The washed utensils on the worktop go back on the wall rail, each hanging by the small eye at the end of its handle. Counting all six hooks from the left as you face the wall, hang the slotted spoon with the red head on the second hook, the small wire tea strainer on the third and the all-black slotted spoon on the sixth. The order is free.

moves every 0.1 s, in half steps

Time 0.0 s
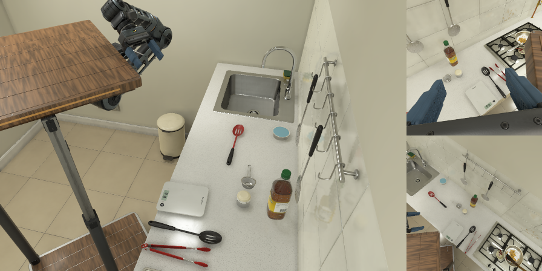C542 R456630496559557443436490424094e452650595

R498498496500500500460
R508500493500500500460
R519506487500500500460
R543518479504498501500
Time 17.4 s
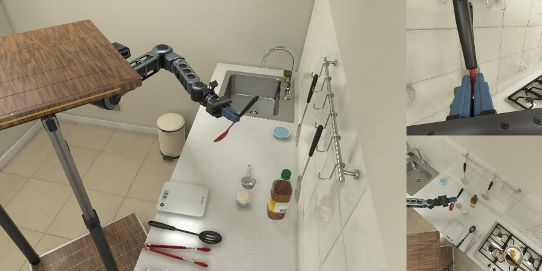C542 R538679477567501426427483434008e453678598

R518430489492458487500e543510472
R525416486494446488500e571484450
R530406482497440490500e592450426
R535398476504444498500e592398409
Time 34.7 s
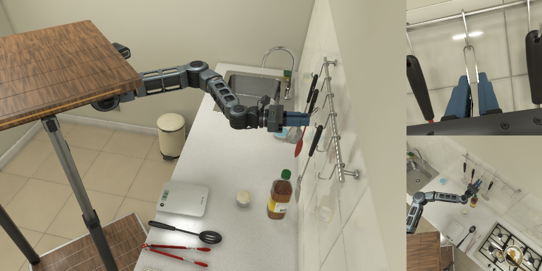C542 R593656446596482479479500402017e497669539

R523502492488500449500
R519498494489502455500e506570465
R512498494493502462500
R505496496497500478500
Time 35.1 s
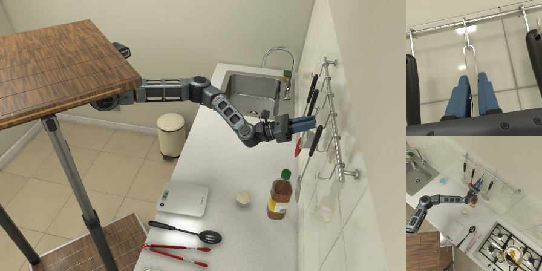C542 R597657445586453480478501402017e498684532

hold
hold
hold
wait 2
R497494500
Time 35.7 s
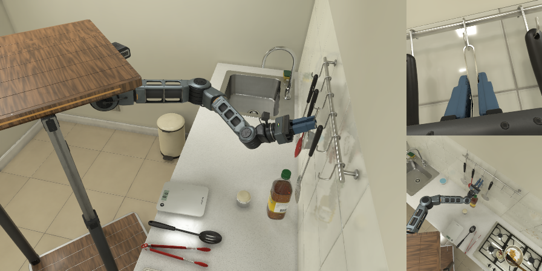C542 R598657445585451481478501402017e499685531

hold
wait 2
R496496499500500500533
hold
hold
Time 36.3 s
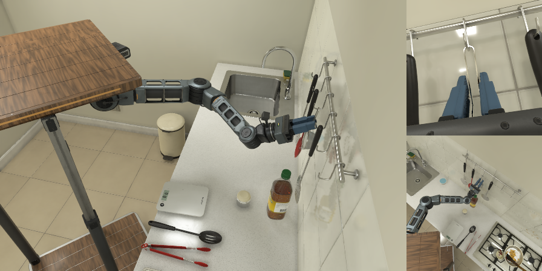C542 R598657445585451481478501402025e499685531

hold
hold
hold
hold
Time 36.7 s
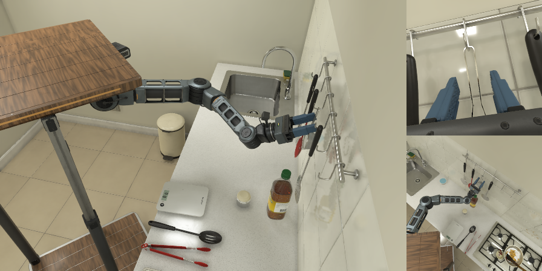C542 R598657445585451481478501402050e499685531

hold
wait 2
R482496507
R467500515500502503500
R452510522504504515500
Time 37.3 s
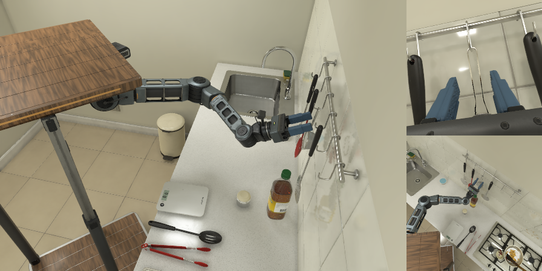C542 R593658447586454480478501403050e498686534

R441520523510508530500
R439530519516514549500e477440582
R443538513518518560500e474404575
R441544506519520566500
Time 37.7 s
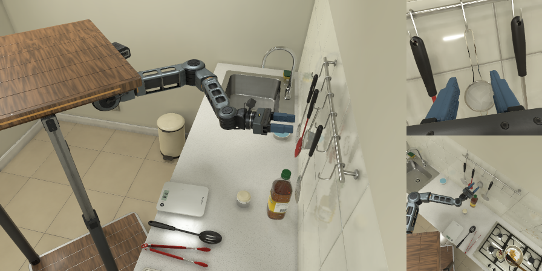C542 R581665450594491466466501406050e493674551

R439550502516522566500
R432554502513520567500
R424556502510516567500
R418560500504502565500e476434505
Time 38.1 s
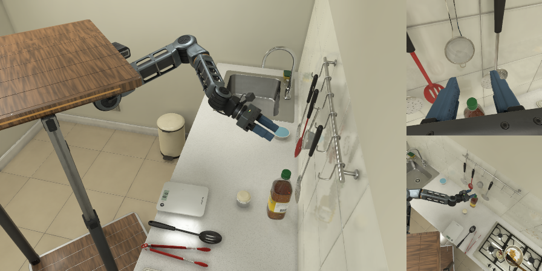C542 R566677450581538456456489411050e485649559

R414564499500484564500e495474489
R418564500497466558500e510484470
R424556499495452548500e519486454
R430556498491442543500e526498445
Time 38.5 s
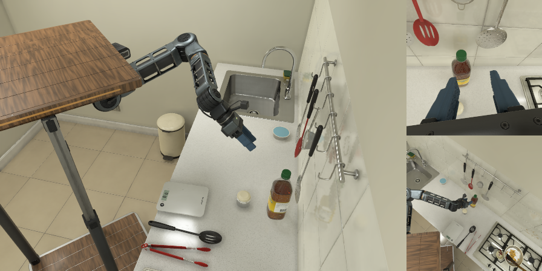C542 R548691450569567474490473404050e486645554

R432554498488438536500e527502440
R432554495486434532500
R429552492484432528500
R430554491484434525500
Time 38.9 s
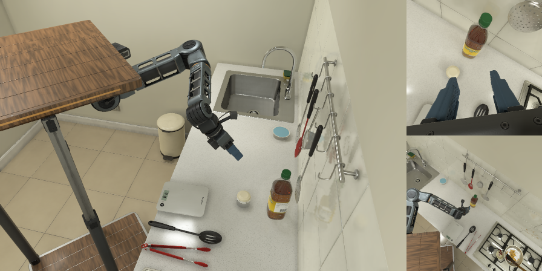C542 R534704449559581497542466416050e492647541

R427556488482434524500e525532446
R428558487483432520500e523534445
R426558486484432515500e518524441
R426558486489432512500e516524437
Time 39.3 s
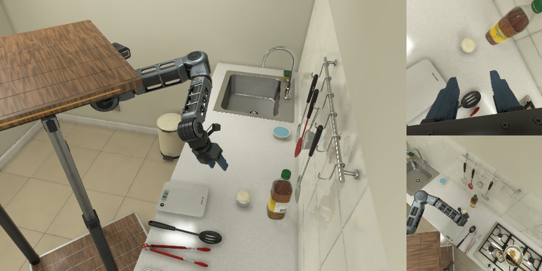C542 R518717446545589512581466452050e497653529

R423558486493432510500e516536430
R423560483498430509500e514534426
R425560484503430510500e505502419
R425560484506432512500e501502421
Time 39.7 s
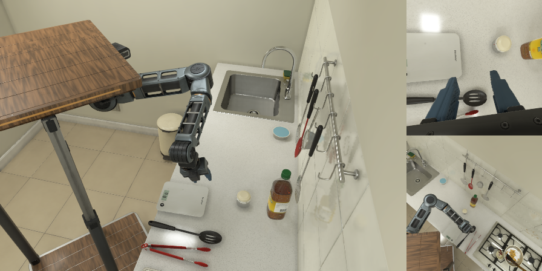C542 R502731443526591531596472500050e499658513

R425558484508432513500e502526430
R427558484508430516500e501528438
R427558481507430518500e500534453
R431556479504430518500e503556475
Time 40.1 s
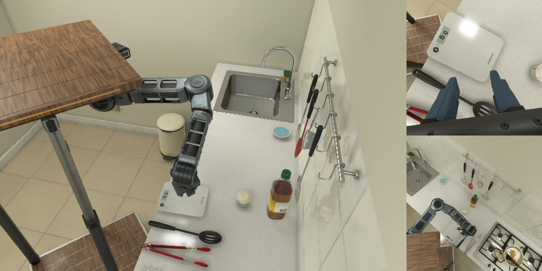C542 R486745439495590543586482548050e499664499

R432556478501430518500e505568494
R435554477499432519500e505570506
R437556474499432519500e502582524
R440558473497436518500e499588532
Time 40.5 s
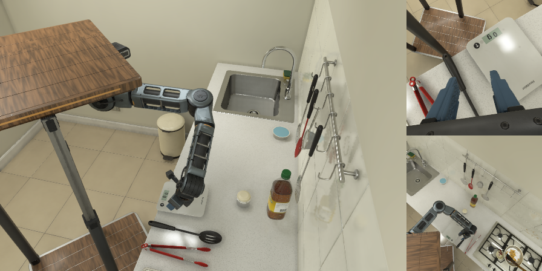C542 R473758433462587531552492585050e500680500

R443562473494444515500e496582532
R452560477493458512500e494568528
R463556483496474509500e492556514
R478544489496488505500e494536505
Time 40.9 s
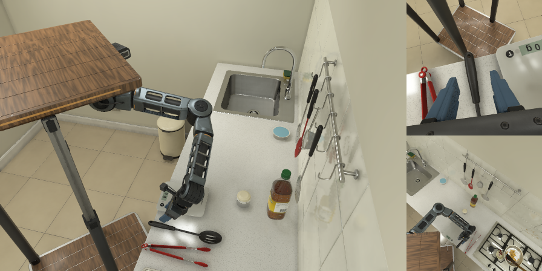C542 R464771429448584516528499596050e499695505

R489528495
R496512499
R497502500500500500500
hold
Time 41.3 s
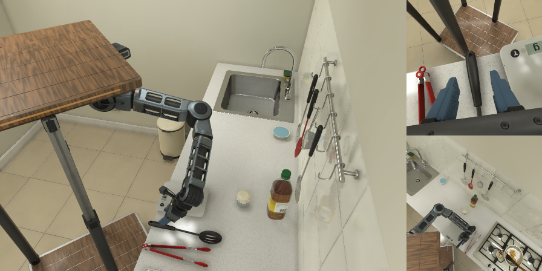C542 R463774428448584515527500596050e498698504

hold
R522508491496500495482
R545520483495500489500
R555532479496500485500
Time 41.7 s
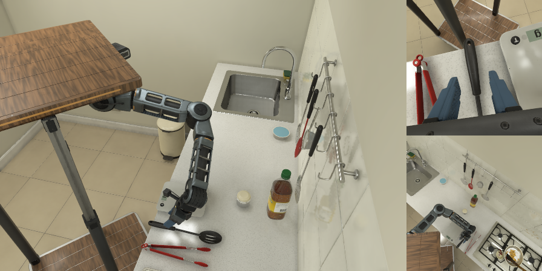C542 R470778426452587513527500596042e498699503

R555542479496500482500
R542548484495500484500e496508482
R527546490495500489500
R514536495
